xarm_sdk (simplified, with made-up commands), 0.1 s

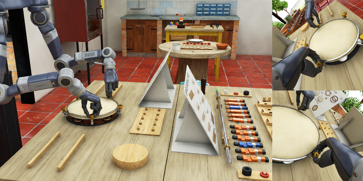R 487 -149 69, -1 0 -100, 74 68 0, 14, tips 15 32 124, 24 60 125, 6 61 125, -10 42 56, -22 41 51. L 490 140 70, 0 0 -100, -33 94 0, 14, tips 15 -32 124, 24 -61 125, 6 -61 124, -10 -42 56, -22 -42 51. Base. Camera 963 -1412 654, -19 93 -33, 98 20 -1
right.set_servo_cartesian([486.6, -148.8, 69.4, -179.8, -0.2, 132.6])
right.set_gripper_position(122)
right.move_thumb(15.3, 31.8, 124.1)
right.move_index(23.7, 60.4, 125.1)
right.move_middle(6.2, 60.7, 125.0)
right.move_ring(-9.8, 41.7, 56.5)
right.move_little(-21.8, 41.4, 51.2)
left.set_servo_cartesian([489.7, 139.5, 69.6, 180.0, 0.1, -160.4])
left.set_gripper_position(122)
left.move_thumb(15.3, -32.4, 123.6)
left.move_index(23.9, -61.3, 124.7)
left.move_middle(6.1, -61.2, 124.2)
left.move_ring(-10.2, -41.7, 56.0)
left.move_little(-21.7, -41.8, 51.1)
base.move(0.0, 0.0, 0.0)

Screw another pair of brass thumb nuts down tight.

right.set_servo_cartesian([487.7, -148.5, 69.8, -179.7, -0.2, 105.1])
right.set_gripper_position(0)
right.move_thumb(17.2, 51.0, 117.2)
right.move_index(22.6, 52.0, 122.4)
right.move_middle(6.0, 52.1, 121.4)
right.move_ring(-9.8, 42.1, 56.0)
right.move_little(-21.2, 40.7, 51.8)
left.set_servo_cartesian([489.7, 138.7, 69.9, 180.0, 0.1, -188.4])
left.set_gripper_position(0)
left.move_thumb(15.3, -49.4, 117.6)
left.move_index(22.2, -53.6, 122.5)
left.move_middle(6.0, -55.4, 121.9)
left.move_ring(-10.2, -43.7, 56.0)
left.move_little(-21.4, -41.9, 50.8)
